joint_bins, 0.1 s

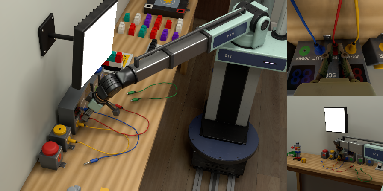R joints 39 86 192 160 -25 -68 57, 677 -627 832, 0 -50 -87, 100 0 0, 13. Torso joints 598. Base. Camera 1978 -108 2120, -75 -16 -64, -24 97 4

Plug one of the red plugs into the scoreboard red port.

128 128 128 128 128 128 128 68 128 128 128 128
